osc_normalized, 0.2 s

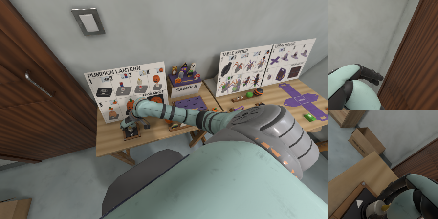R 382 -19 47, 4 0 -100, 30 95 2, 22, tips 14 21 104, 18 55 105, 3 56 105. L 333 321 615, 92 -8 -39, -9 -100 0, 81, tips 13 10 103, 18 -89 104, 3 -89 105. Base. Head -32 54. Camera 82 -38 630, 45 -31 -84, -53 -85 3

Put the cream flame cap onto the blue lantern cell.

[-0.002, 0.001, -0.025, 0.000, 0.000, 0.000, 0.84, 0.000, 0.000, 0.000, 0.000, 0.000, 0.000, 0.000, 0.000, 0.000, 0.000, 0.000, 0.000, 0.000, 0.000, 0.000, -1.00, 0.000, 0.000, 0.000, 0.000, 0.000, 0.000, 0.000, 0.000, 0.000, 0.000, 0.000, 0.000, 0.000, 0.000]
